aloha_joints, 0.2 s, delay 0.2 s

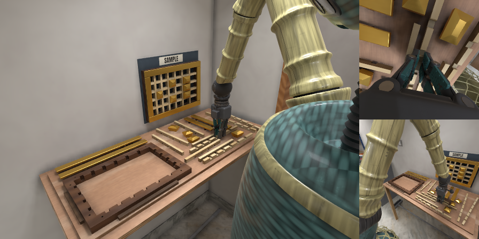R joints 157 14 -33 126 3 -27 65, 492 -519 40, 0 0 -100, -98 22 0, 11. Torso joints 511. Camera 96 335 533, 55 -73 -41, -81 -59 -3
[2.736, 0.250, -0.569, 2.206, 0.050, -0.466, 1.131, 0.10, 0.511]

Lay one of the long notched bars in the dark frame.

[2.787, 0.185, -0.548, 2.203, 0.066, -0.546, 1.160, 0.00, 0.512]
